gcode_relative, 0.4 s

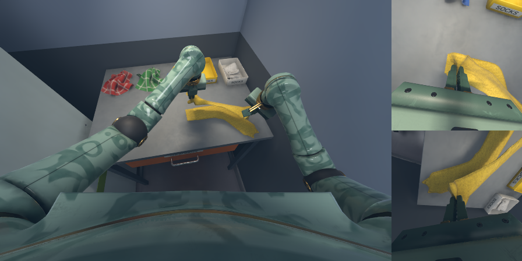R 481 -245 929, 37 -2 -93, 67 70 26, 4. L 573 20 929, 24 4 -97, 17 -98 0, 5. Base. Head 0 60. Camera 124 -1 1383, 50 0 -87, 0 -100 0

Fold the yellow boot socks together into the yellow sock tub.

T1 G91 G1 X27.2 Y-29.8 Z-7.7 A-3.0 B2.3 C-0.5 S6.1
T2 G91 G1 X26.7 Y-30.6 Z-7.9 A0.0 B0.0 C0.0 S6.0
